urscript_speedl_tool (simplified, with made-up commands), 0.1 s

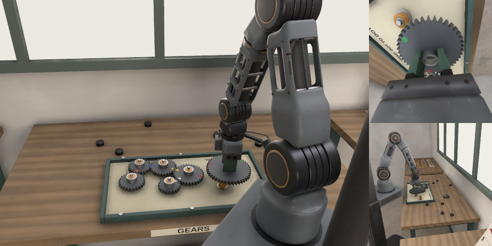R 148 612 800, 0 100 0, -4 0 -100, 32. Base. Camera 710, 1 51 86, 100 -2 0

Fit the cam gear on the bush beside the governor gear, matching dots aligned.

speedl(in_tool([-0.034, 0.025, 0.018, 0.01, 0.03, 0.30]), a=5)
rq_move(255)
set_base([0.000, 0.000, 0.00])
